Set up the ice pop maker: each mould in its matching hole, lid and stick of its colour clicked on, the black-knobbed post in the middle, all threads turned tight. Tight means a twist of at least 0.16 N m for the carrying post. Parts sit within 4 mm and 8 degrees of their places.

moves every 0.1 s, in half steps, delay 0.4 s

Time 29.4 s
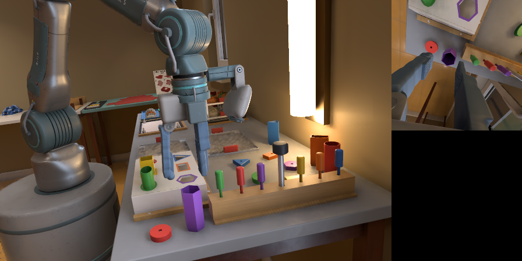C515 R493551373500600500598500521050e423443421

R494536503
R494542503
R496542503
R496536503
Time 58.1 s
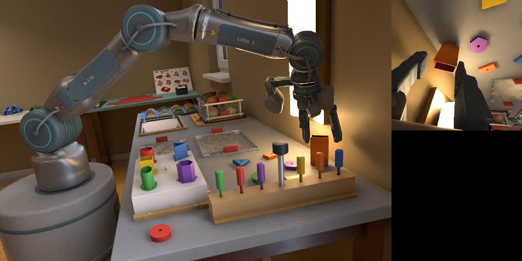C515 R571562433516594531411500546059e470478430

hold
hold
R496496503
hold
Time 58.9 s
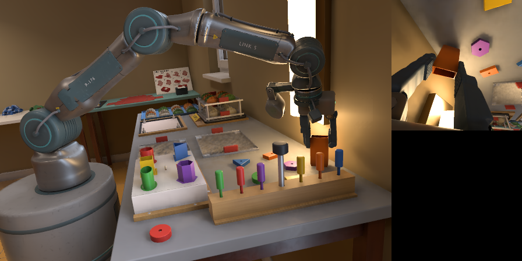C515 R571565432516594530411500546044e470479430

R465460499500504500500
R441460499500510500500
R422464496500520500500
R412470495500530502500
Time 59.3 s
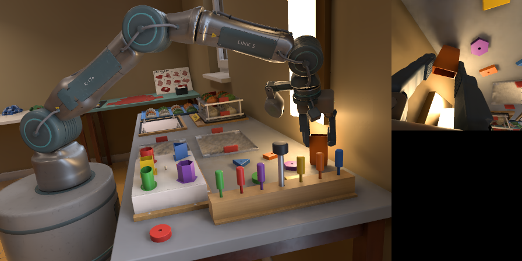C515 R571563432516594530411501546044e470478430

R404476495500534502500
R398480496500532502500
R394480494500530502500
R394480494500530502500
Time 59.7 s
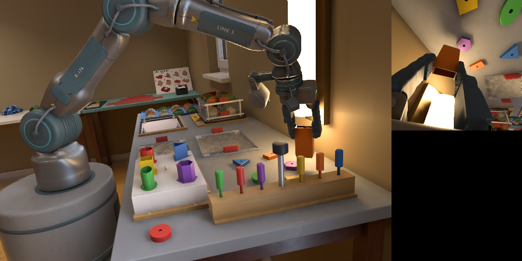C515 R559556432520594528416501555044e460465431

R394480496498530502500
R392480497498530502500
R392480495500532502500
R394480492500532500500
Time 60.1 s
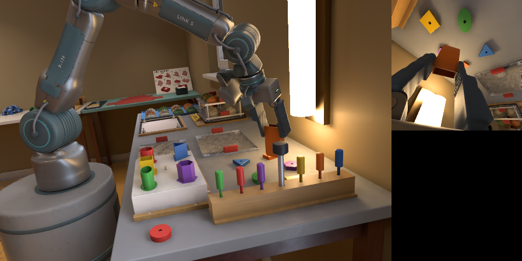C515 R538553430526594524431500573044e442450434

R394480494500530500500
R394480496500530502500
R396482496500532502500
R402486495498532502500
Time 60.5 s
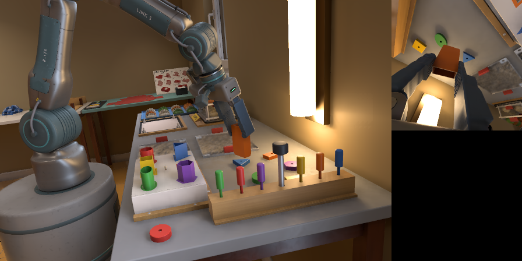C515 R517549429530594517450500586044e422439437

R412492495498528502500
R426500495500522502500
R447508496500514502500
R467514497
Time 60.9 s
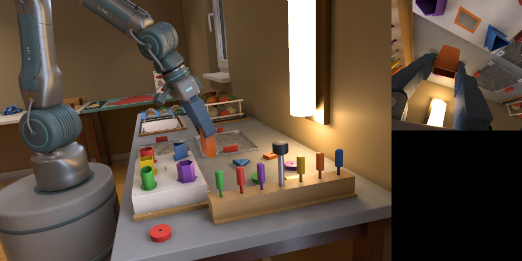C515 R496546428534594510470500595044e400434442

R484510499
hold
hold
hold
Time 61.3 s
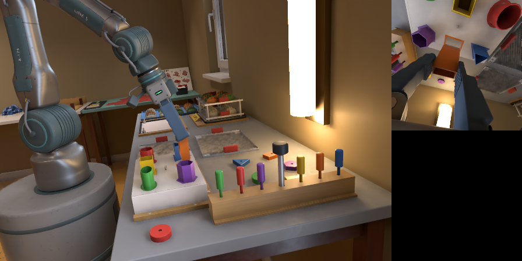C515 R482547427534594505484500599044e386433446

R496508501
R494520501
R496526501
R496524501
R496528501
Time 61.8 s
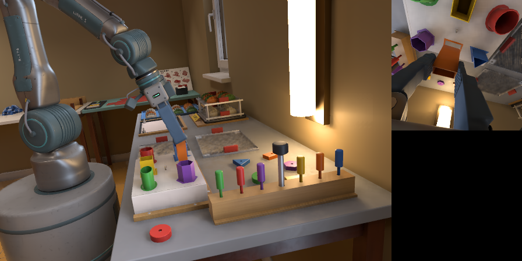C515 R481548427534594505484500599044e385433446

R496532501
R498536500
R498536500
R498530500
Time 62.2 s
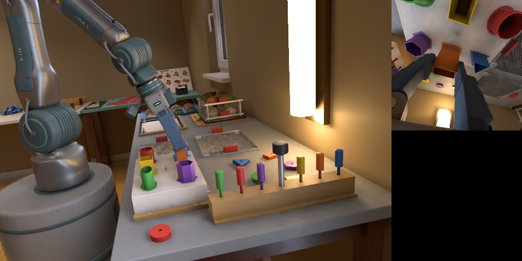C515 R481554427534594505483500599044e389433445

R498518498
R498508498500500500500
hold
hold
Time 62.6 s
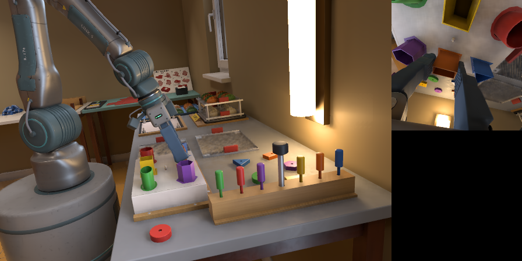C515 R481561427533594505483500599044e395433443

R498498502500500500507
hold
R496498503500500500510
hold
R498494502
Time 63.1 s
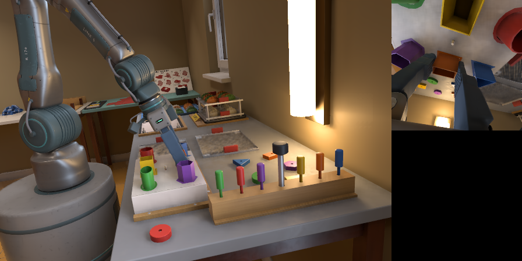C515 R481563427533594505483500599044e397433443

R498482502
R497468505
R496442501
R497426492500498500503
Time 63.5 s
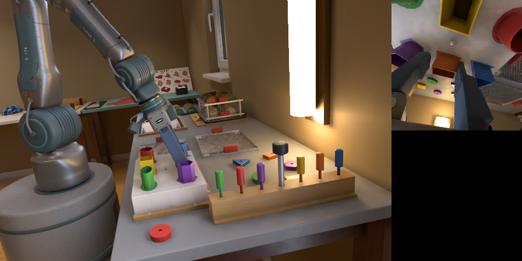C515 R481563427533594505483500599054e397433443

R490438461499496506500
R483466428500492512500
R479492404501488518500
R476504395499484522500
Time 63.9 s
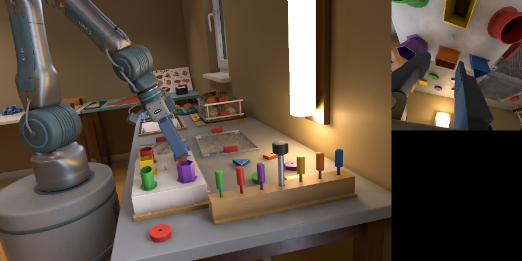C515 R481555428533594505483500599054e392433444

R473512393500484524500
R471516393499486522500
R471520393499486522500
R472522395499486522500
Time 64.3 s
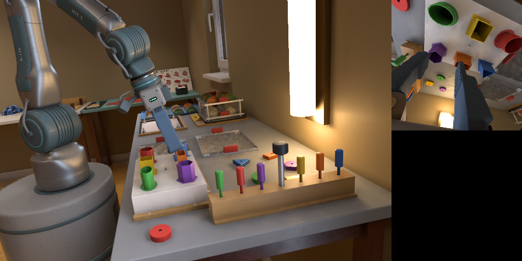C515 R477549413524597508477498597057e390433444

R473532405502486524500
R477542419501486520500
R482554438500490514500
R487560457
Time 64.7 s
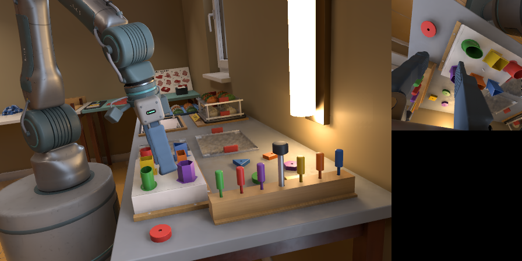C515 R472552391508599510467493594057e403435434

R492554477
R495542491
R496522499
hold
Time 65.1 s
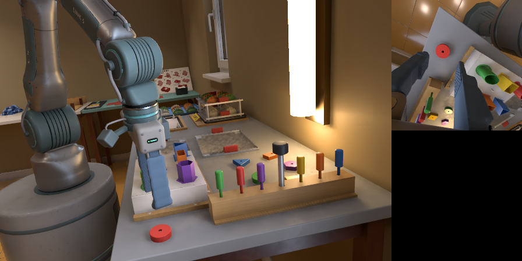C515 R468561376495599512461487591057e414440421

hold
hold
R498512500
R500526500
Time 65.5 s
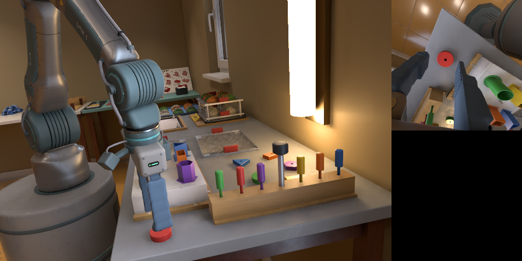C515 R468569374495599512461487591057e419443415

R500538500
R498540500
R498532498498502498500
R498520498
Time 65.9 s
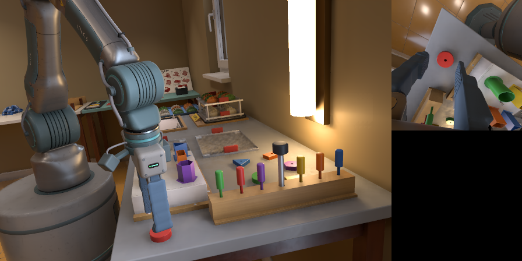C515 R468571374495599511461487591057e419443415

R498508498
R498502500
hold
R498496502500500500460
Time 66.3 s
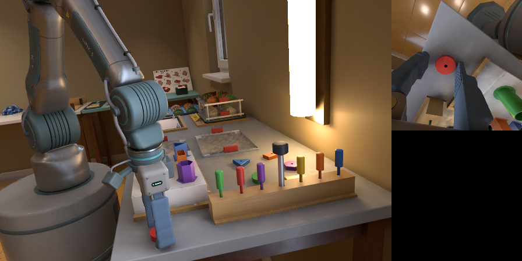C515 R468578373495599511462488592057e423446411

R498496500500500500460
R498498500500500500460
R498498500
R498498502500500500460
R498498502500500500490
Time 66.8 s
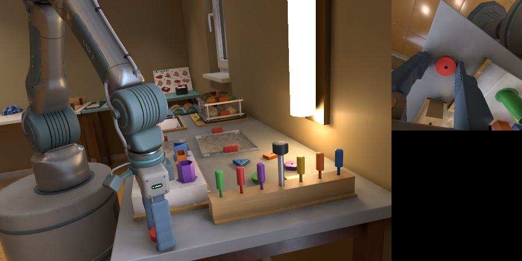C515 R468579373495599511462488592057e423446411

R498494502500500500490
R498480500500500500490
R498458502
R496430511
R492408524
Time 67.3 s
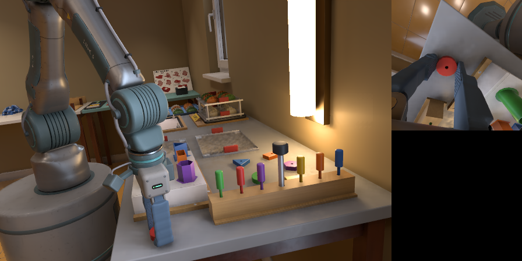C515 R468579373495599511462488592042e424446411

R487404547500496500500
R482414570500494500500
R478436592502492500500
R474456605502492500500
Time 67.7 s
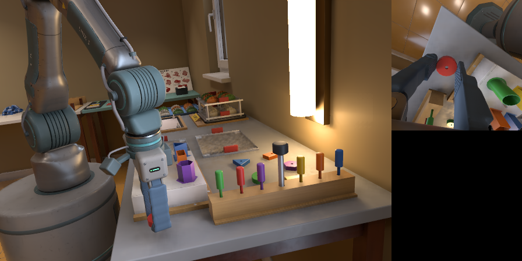C515 R468569374495599511462488592042e420444415

R471474612502492500500
R469482614502492502500
R469486616502492502500
R471488616502492500500
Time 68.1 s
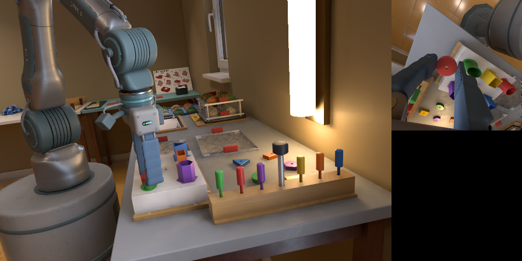C515 R464554389495599510458489590042e408436429

R471488616502490500500
R471490614504490499500
R472494608504492501500
R475502597504494501500
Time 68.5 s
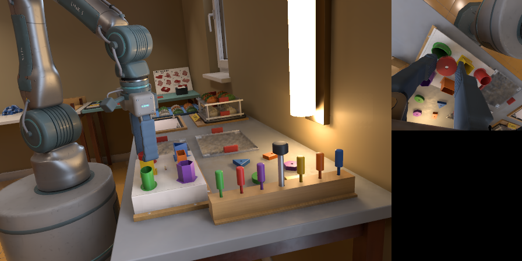C515 R459550412494599509453489588042e395433441

R481510572502496500500
R489516544502498500500
R493514519
hold
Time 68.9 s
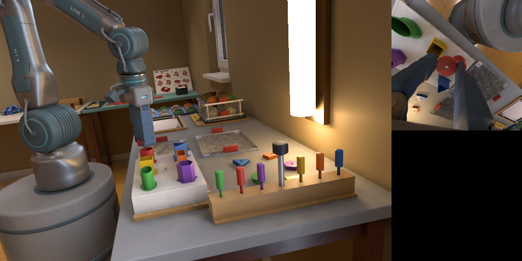C515 R454549434494599509448489585042e382433447

hold
hold
R498510498
R498520498
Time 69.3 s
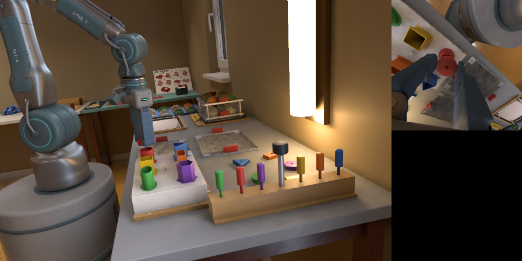C515 R452552442493599510447488584042e380433447

R500522498
R500516500
R498516500
R496518501
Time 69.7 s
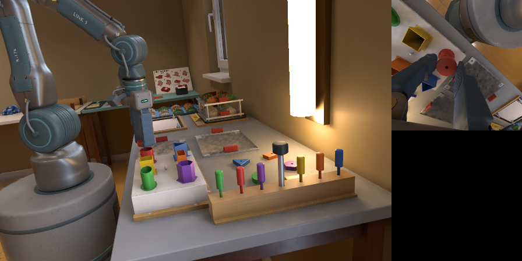C515 R452553442493599510447488584042e380433447

R496520501
R496520501
R496522501
hold
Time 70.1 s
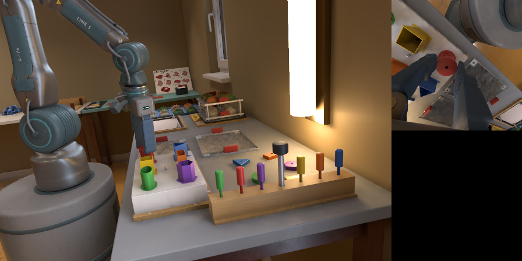C515 R452558442493599510447488584042e384433446

hold
hold
R496508503
R496504503503500504507
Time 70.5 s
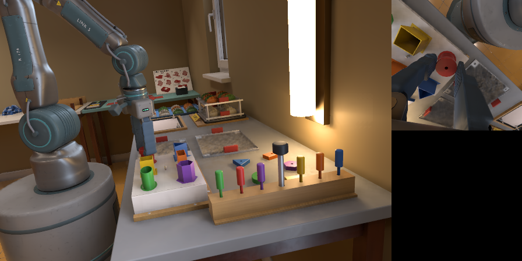C515 R452559442495599509447490584042e385433446

R496500503
R496498503504500501510
hold
R498494500
R498482502
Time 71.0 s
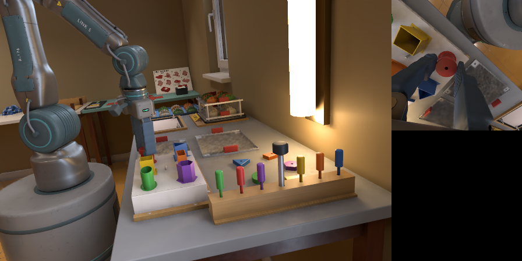C515 R452559442495599509447490584042e385433446

R500468502
R514454498
R535450489500496502496
R560466481500484502500
